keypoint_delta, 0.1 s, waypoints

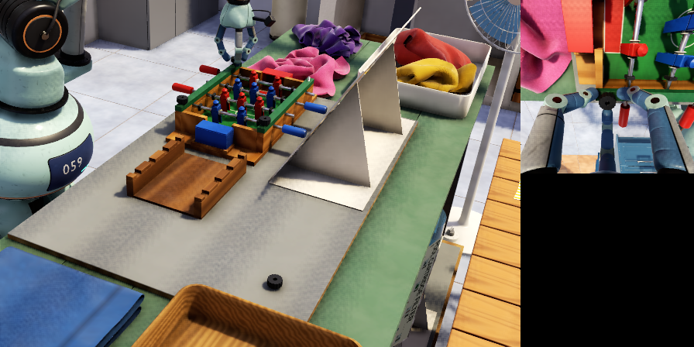R -25 620 1608, 1 100 0, -79 0 -61, 32, tips 0 -24 146, 21 13 147, -21 12 147. Base. Camera 726, 3 52 85, 100 -6 0

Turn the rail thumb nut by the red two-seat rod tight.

R500500500493500493508500506t500504500i496497500m504497500 B500500500
